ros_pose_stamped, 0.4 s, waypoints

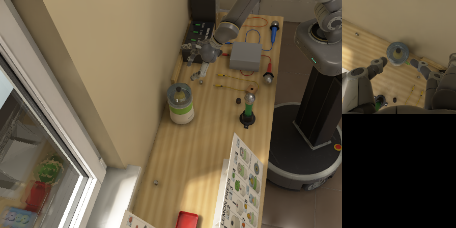R 648 -138 356, 60 -14 -79, -18 -98 4, 61, tips 0 -43 176, 30 124 157, 0 41 178, -30 117 164. Base. Camera 998 915 1595, -11 -56 -82, -93 34 -11
pose: {position: {x: 0.6476, y: -0.1376, z: 0.3558}, orientation: {x: 0.943, y: -0.077, z: 0.321, w: 0.048}}
gripper: {position: 0.0610}
thumb: {thumb_x: 0.0000, thumb_y: -0.0433, thumb_z: 0.1761}
index: {index_x: 0.0303, index_y: 0.1243, index_z: 0.1570}
middle: {middle_x: 0.0000, middle_y: 0.0410, middle_z: 0.1784}
ring: {ring_x: -0.0303, ring_y: 0.1170, ring_z: 0.1637}
base: {forward: 0.0000, left: 0.0000, turn_left: 0.000}

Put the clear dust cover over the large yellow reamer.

finished: true
